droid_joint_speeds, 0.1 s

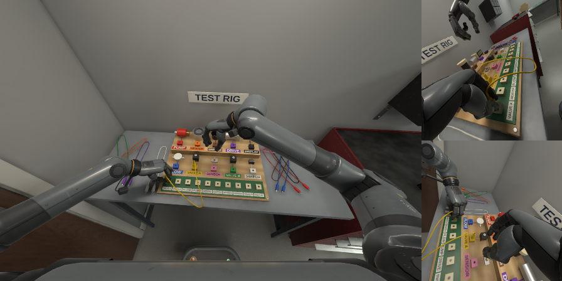R joints 39 46 -41 124 64 -71 22, 486 -8 206, -16 13 -98, 63 77 0, 27, tips 17 25 124, 25 69 125, 6 68 125, -13 40 67. L joints -4 72 -23 126 91 -39 -35, 417 198 55, -1 -24 -97, -50 84 -20, 2, tips 17 -36 123, 24 -54 125, 6 -55 124, -14 -43 56. Torso joints 749. Base. Head 0 49. Camera 127 -1 641, 66 0 -75, 0 -100 0

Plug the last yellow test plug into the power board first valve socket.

[0.01, -0.01, -0.01, -0.03, 0.01, 0.00, -0.01, 0.73, 0.000, 0.000, 0.000, 0.000, 0.000, 0.000, 0.000, 0.000, 0.000, 0.000, 0.000, 0.000, 0.01, -0.04, -0.03, -0.06, 0.01, -0.01, -0.05, 1.00, 0.000, 0.000, 0.000, 0.000, 0.000, 0.000, 0.000, 0.000, 0.000, 0.000, 0.000, 0.000, 0.000, 0.000, 0.000, 0.00, 0.00, 0.00]
